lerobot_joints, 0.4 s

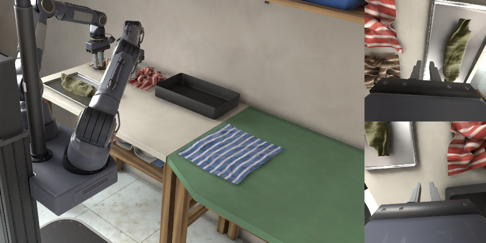R joints -34 76 10 28 -26 90 -50, 572 144 105, 0 0 -100, 100 0 0, 22. L joints 14 36 6 71 -24 71 -91, 552 348 106, 1 0 -100, -100 -1 -1, 21. Torso joints 417. Base. Camera -755 -1172 919, 70 53 -49, 63 -77 7
{"right_j1.pos": -33.8, "right_j2.pos": 75.6, "right_j3.pos": 10.1, "right_j4.pos": 27.7, "right_j5.pos": -25.6, "right_j6.pos": 89.7, "right_j7.pos": -49.7, "right_grip.pos": 20, "left_j1.pos": 13.5, "left_j2.pos": 36.0, "left_j3.pos": 5.5, "left_j4.pos": 70.7, "left_j5.pos": -24.2, "left_j6.pos": 71.2, "left_j7.pos": -91.5, "left_grip.pos": 19, "t1.pos": 416.8, "forward.pos": 0.0, "left.pos": 0.0, "turn_left.pos": 0.0}

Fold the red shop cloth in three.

{"right_j1.pos": -33.7, "right_j2.pos": 75.6, "right_j3.pos": 10.1, "right_j4.pos": 27.7, "right_j5.pos": -25.6, "right_j6.pos": 89.7, "right_j7.pos": -49.7, "right_grip.pos": 20, "left_j1.pos": 13.5, "left_j2.pos": 36.1, "left_j3.pos": 5.5, "left_j4.pos": 70.7, "left_j5.pos": -24.2, "left_j6.pos": 71.2, "left_j7.pos": -91.5, "left_grip.pos": 19, "t1.pos": 416.8, "forward.pos": 63.9, "left.pos": 0.0, "turn_left.pos": -0.1}
